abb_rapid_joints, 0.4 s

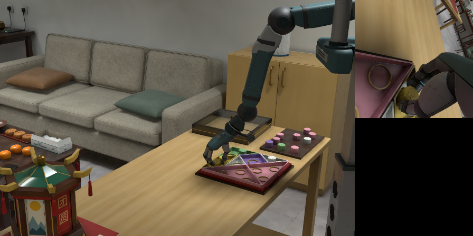R joints -86 91 78 -25 -24, 96 543 40, 24 -1 -97, -26 96 -7, 25, tips 16 26 125, 21 67 125, 4 66 126. Torso joints 917. Base. Camera -1663 601 834, 94 5 -33, 6 -100 1
MoveAbsJ [-86.2,91.2,78.4,-24.9,-23.7], vmax, fine, tool0;
g_MoveTo 25.4;
Set_thumb [15.8,26.2,124.6];
Set_index [21.4,66.8,125.3];
Set_middle [4.1,66.4,125.6];
Set_torso [917.0];
Set_base [0.0,0.0,0.0];

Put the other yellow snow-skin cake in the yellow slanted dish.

MoveAbsJ [-86.2,91.4,78.2,-24.8,-23.6], vmax, fine, tool0;
g_MoveTo 39.2;
Set_thumb [14.8,18.7,124.6];
Set_index [21.4,75.3,125.3];
Set_middle [4.1,75.4,125.1];
